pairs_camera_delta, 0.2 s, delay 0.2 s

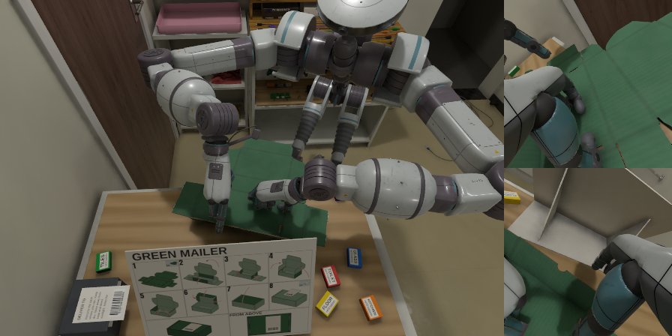R -80 108 809, 0 61 79, -13 79 -60, 84, tips 21 -12 152, 22 129 153, 8 55 96. L 59 128 919, -1 60 80, 98 16 -11, 22, tips 24 -28 131, 26 -87 132, 8 -54 91. Base. Camera 818, 1 -61 -79

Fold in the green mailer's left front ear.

R: position x=-6 y=-1 z=-4 rotation rx=-2.3 ry=-1.9 rz=-5.2 grip=-12 thumb thumb_x=+0 thumb_y=+9 thumb_z=+2 index index_x=+0 index_y=-11 index_z=+2 middle middle_x=+0 middle_y=+0 middle_z=-3 | L: position x=+1 y=+7 z=+8 rotation rx=+0.0 ry=+0.1 rz=-0.2 grip=+5 thumb thumb_x=+0 thumb_y=+3 thumb_z=+2 index index_x=-1 index_y=-4 index_z=+3 middle middle_x=+0 middle_y=+0 middle_z=-1 | base forward=+0 left=+0 turn_left=+0.0
